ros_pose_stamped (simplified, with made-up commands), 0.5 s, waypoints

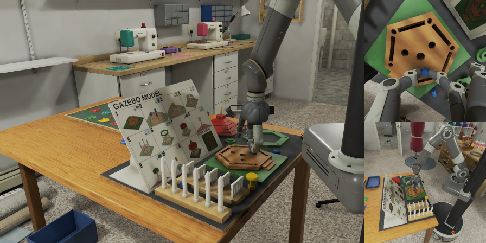R 454 224 66, 3 1 -100, 100 4 3, 14, tips 0 -20 176, 30 106 171, 0 17 179, -30 106 171. Base. Camera -574 468 527, 94 1 -33, -1 -100 -4
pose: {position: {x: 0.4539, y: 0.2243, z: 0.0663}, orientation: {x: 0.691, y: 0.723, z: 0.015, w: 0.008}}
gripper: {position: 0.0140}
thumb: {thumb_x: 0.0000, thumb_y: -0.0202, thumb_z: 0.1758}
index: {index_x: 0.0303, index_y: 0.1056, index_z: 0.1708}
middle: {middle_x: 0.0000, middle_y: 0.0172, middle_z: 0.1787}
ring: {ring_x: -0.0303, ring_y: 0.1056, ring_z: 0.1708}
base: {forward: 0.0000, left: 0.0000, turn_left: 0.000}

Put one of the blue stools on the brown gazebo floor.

pose: {position: {x: 0.4539, y: 0.2239, z: 0.0666}, orientation: {x: 0.691, y: 0.722, z: 0.016, w: 0.008}}
gripper: {position: 0.0212}
thumb: {thumb_x: 0.0000, thumb_y: -0.0248, thumb_z: 0.1761}
index: {index_x: 0.0303, index_y: 0.1055, index_z: 0.1709}
middle: {middle_x: 0.0000, middle_y: 0.0212, middle_z: 0.1789}
ring: {ring_x: -0.0303, ring_y: 0.1055, ring_z: 0.1709}
